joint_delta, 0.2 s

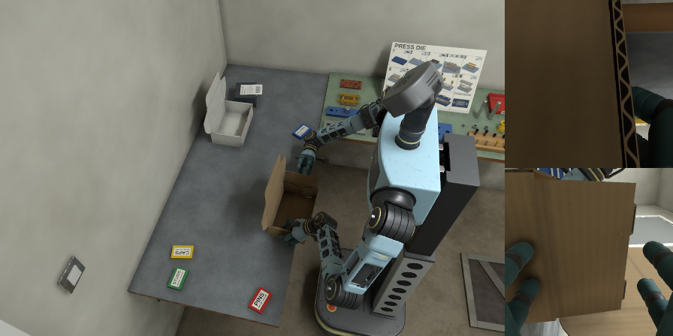R joints 5 37 -32 61 143 -86 -128, 362 -169 115, 7 99 8, -1 -8 100, 90, tips 19 -53 131, 19 53 132, -19 53 131, -19 -54 131. L joints 19 32 -81 104 -21 -68 -3, 391 74 32, 69 -4 -72, 5 100 0, 4, tips 19 13 128, 19 -8 125, -19 -7 129, -19 12 129. Torso joints 832. Base. Camera 249 813 1462, 19 -58 -79, -97 -24 -6

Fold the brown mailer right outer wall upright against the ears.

R503496499494500497499497t500504500i500498499m500497500r500505500 L495495496486480506515496t500490495i500508496m500525485r500475486 B500500500
